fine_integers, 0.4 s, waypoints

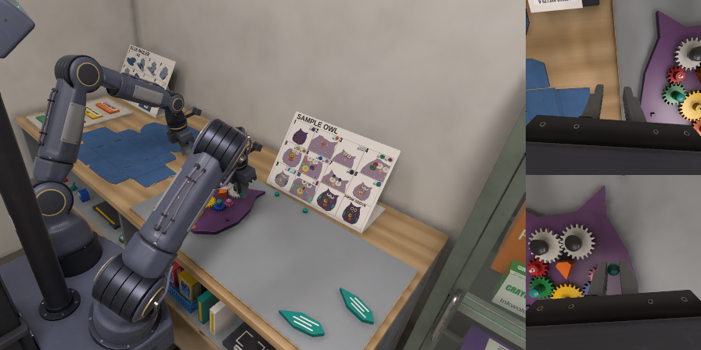R 569 -23 88, 21 0 -98, 0 -100 0, 17. L 562 265 112, 21 -4 -98, -17 -99 0, 29. Base. Camera -141 -694 799, 65 53 -55, 67 -74 7
56934,-2264,8769,31238,60,3303,1679,56218,26549,11219,30923,-2667,3258,2897,0,0,0

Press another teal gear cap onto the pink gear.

54505,1433,7165,31267,80,3291,0,56207,26583,11223,30924,-2669,3264,2897,4,-9,-1
